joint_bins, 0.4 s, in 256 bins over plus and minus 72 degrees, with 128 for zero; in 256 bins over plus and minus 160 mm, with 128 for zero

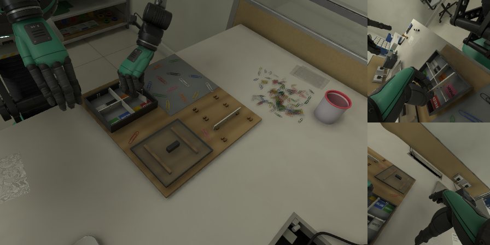R joints 115 28 -85 125 -112 97 -86, 430 10 207, 0 0 -100, 100 0 0, 96, tips 15 -12 123, 21 106 124, 4 106 125, -13 107 122, -28 104 102. L joints -10 105 7 132 112 -37 -60, 401 212 62, 23 7 -97, -5 100 6, 0, tips 15 -40 124, 21 -54 124, 4 -54 122, -10 -40 66, -21 -39 60. Torso joints 162. Camera 892 -104 609, -43 49 -75, 64 76 13

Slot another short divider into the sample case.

128 128 128 128 128 128 128 255 128 128 128 128 128 128 128 128 128 128 128 128 128 128 128 127 128 128 128 128 129 128 0 128 128 128 128 128 128 128 128 128 128 128 128 128 128 128 128
